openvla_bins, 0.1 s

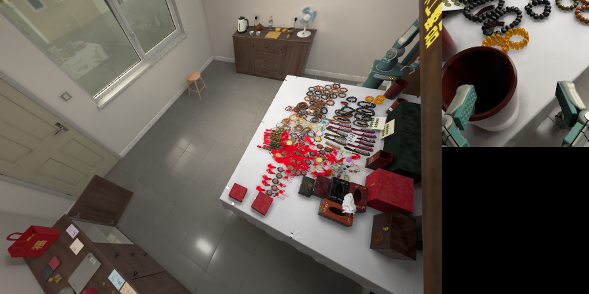R 1823 -742 1585, -74 59 33, -36 -75 55, 70. Base. Camera 2230, -16 -53 -83

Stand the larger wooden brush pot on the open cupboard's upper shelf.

123 136 135 128 128 128 254 128 128 128
